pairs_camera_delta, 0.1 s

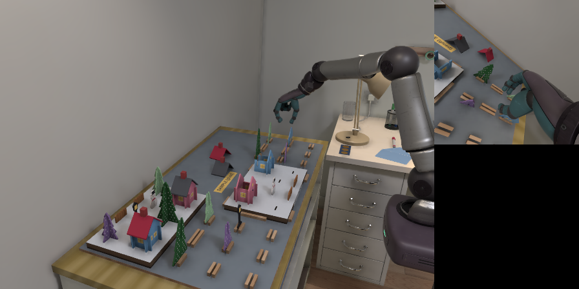R 281 -102 1423, -2 91 42, -92 -18 35, 31, tips 15 24 125, 24 70 125, 7 69 126, -10 40 66, -22 39 60. Base. Camera 631, 0 -92 -39

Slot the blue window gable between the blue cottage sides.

position x=+32 y=-15 z=+67 rotation rx=-0.5 ry=+0.2 rz=-0.6 grip=+1 thumb thumb_x=+0 thumb_y=-1 thumb_z=-1 index index_x=+0 index_y=+0 index_z=+0 middle middle_x=+0 middle_y=+0 middle_z=+0 ring ring_x=+0 ring_y=+0 ring_z=+0 little little_x=+0 little_y=+0 little_z=+0
